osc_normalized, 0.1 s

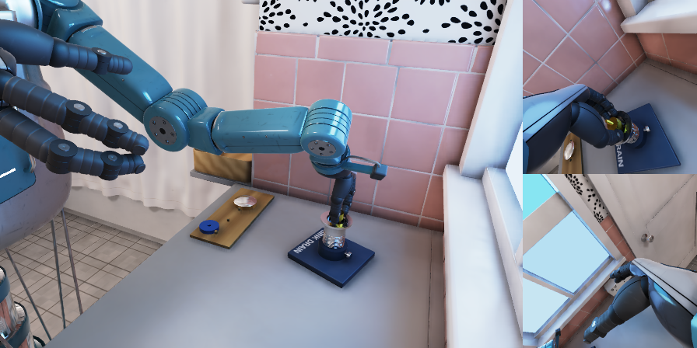R 476 -20 395, 57 75 -33, 67 -66 -34, 96, tips 15 -12 123, 21 106 124, 4 106 125. L 585 376 109, 1 0 -100, 1 -100 0, 27, tips 15 -26 124, 24 -67 125, 6 -67 125. Base. Camera 695 -228 469, -38 82 -43, 90 43 3

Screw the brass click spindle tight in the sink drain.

[0.000, 0.000, 0.000, 0.000, 0.000, 0.000, -1.00, 0.000, 0.000, 0.000, 0.000, 0.000, 0.000, 0.000, 0.000, 0.000, 0.002, 0.003, 0.004, 0.001, 0.005, 0.015, 0.45, 0.000, 0.000, 0.000, 0.000, 0.000, 0.000, 0.000, 0.000, 0.000, 0.000, 0.000, 0.000]
